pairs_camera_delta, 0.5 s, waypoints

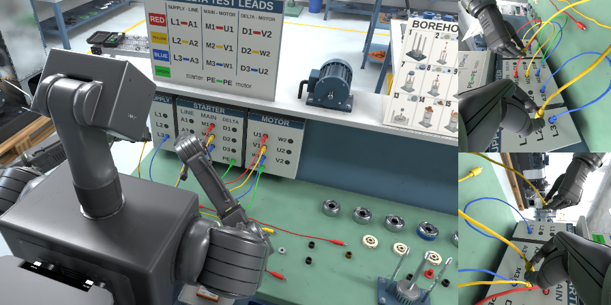R -117 -6 1161, 39 18 90, -78 -45 43, 2, tips 12 28 104, 14 48 106, 6 37 53, -8 36 47, -18 35 43. L -283 -43 1205, 4 11 99, -100 5 3, 2, tips 12 -29 104, 13 -49 106, 6 -38 53, -8 -36 47, -19 -35 43. Base. Camera 889, 2 -79 -61

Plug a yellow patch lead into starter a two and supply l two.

R: position x=-37 y=-36 z=+72 rotation rx=-7.7 ry=-14.2 rz=-12.4 grip=-2 thumb thumb_x=+2 thumb_y=+12 thumb_z=-4 index index_x=+2 index_y=-13 index_z=-5 middle middle_x=+0 middle_y=+0 middle_z=+0 ring ring_x=+0 ring_y=+0 ring_z=+0 little little_x=+0 little_y=+0 little_z=+0 | L: position x=+28 y=-21 z=+54 rotation rx=-5.7 ry=+11.1 rz=+14.9 grip=-2 thumb thumb_x=+2 thumb_y=-11 thumb_z=-3 index index_x=+2 index_y=+12 index_z=-4 middle middle_x=+0 middle_y=+0 middle_z=+0 ring ring_x=+0 ring_y=+0 ring_z=+0 little little_x=+0 little_y=+0 little_z=+0
